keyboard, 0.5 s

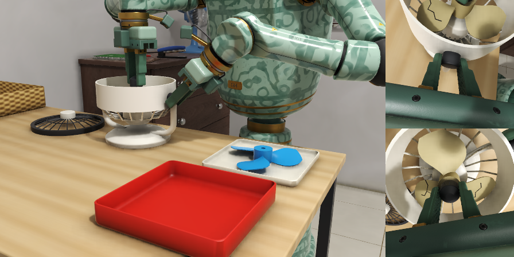R -133 132 908, 0 100 0, 66 0 -75, 28. L -38 171 855, -64 70 33, 46 1 89, 25. Base. Camera 1031, 0 27 96, 100 0 0

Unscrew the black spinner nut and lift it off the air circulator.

R> d1 r3 w1 q64 x9 L> x10
